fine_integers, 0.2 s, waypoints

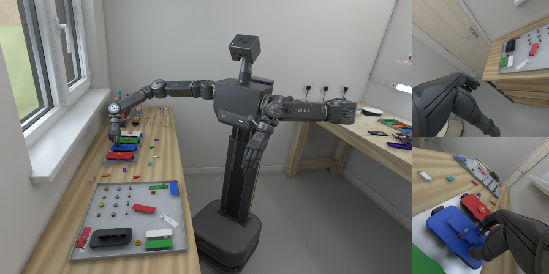R 452 -563 854, -2 1 -100, 71 71 -1, 35, tips 13 15 105, 20 63 106, 5 63 106, -8 34 54, -19 34 48. L 476 272 1083, 0 0 -100, -100 0 0, 81, tips 13 10 103, 18 -89 104, 3 -90 105, -11 -90 102, -24 -88 86. Base. Camera 1231 556 1525, -76 -50 -42, -57 81 8
45235,-56299,85392,-11892,-28797,-24,3504,1280,1541,10471,2023,6300,10559,524,6309,10566,-844,3367,5432,-1863,3357,4770,47596,27167,108285,22216,-22191,-27,8060,1264,1034,10330,1774,-8904,10425,334,-8954,10525,-1055,-9011,10210,-2367,-8787,8574,0,0,0

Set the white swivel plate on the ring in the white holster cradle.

45233,-56307,85395,-11894,-28796,-20,3532,1291,1524,10472,2020,6307,10556,528,6316,10562,-850,3355,5496,-1767,3260,4979,47590,27165,108290,22216,-22191,-5,8060,1263,1034,10330,1774,-8904,10425,334,-8954,10525,-1055,-9011,10210,-2367,-8787,8574,8,3,2
